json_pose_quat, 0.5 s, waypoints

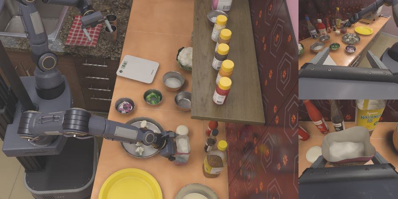R 730 -300 84, 78 -1 -63, -1 -100 0, 110. L 361 271 287, 43 -84 -32, -89 -45 -4, 110. Camera 513 -921 1374, 5 58 -81, 100 -7 2
{"right": {"position": [0.730, -0.300, 0.084], "rotation": [0.004, 0.902, -0.006, 0.431], "gripper": 0.110}, "left": {"position": [0.361, 0.271, 0.287], "rotation": [0.293, 0.686, -0.438, 0.502], "gripper": 0.110}}

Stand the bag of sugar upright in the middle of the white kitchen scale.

{"right": {"position": [0.730, -0.301, 0.084], "rotation": [0.004, 0.903, -0.008, 0.429], "gripper": 0.100}, "left": {"position": [0.361, 0.270, 0.287]}}
